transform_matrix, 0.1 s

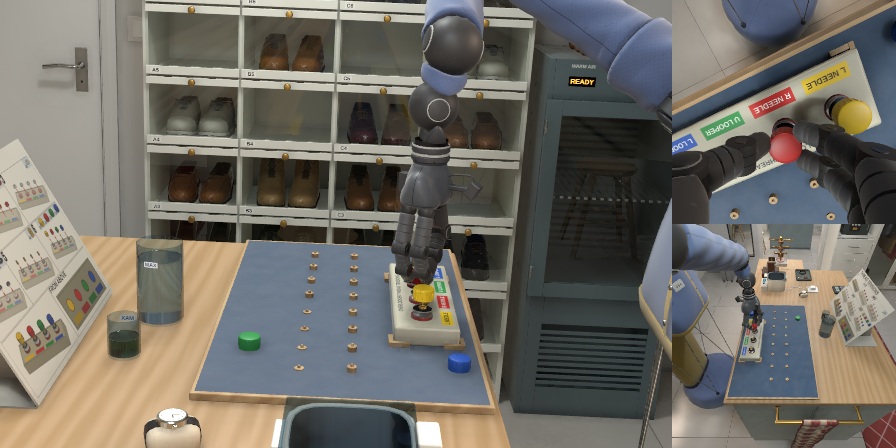R 519 -113 98, -1 -1 -100, 43 90 -1, 21, tips 0 -24 176, 15 18 177, -15 22 178. Camera 564 1375 610, 6 -96 -29, -100 -8 4
matrix: -0.902 0.432 -0.008 0.519 0.432 0.902 -0.007 -0.113 0.004 -0.010 -1.000 0.098; gripper: 0.021; thumb: 0.000 -0.024 0.176; index: 0.015 0.018 0.177; middle: -0.015 0.022 0.178

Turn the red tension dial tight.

matrix: -0.642 0.767 -0.003 0.522 0.767 0.642 -0.006 -0.112 -0.003 -0.006 -1.000 0.098; gripper: 0.006; thumb: 0.000 -0.006 0.170; index: 0.015 0.006 0.172; middle: -0.015 0.006 0.172
